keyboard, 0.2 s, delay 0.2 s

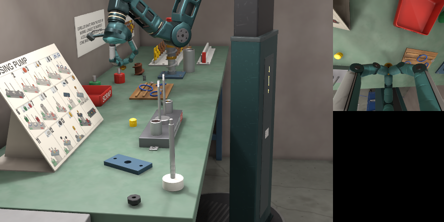R -166 310 1588, 9 97 21, 42 -23 88, 1, tips 0 -9 136, 8 4 136, -8 5 136. Base. Camera 477, -1 29 96, 100 3 0

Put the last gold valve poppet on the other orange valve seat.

> d12 r9 s45 k1 q8 l1 x1
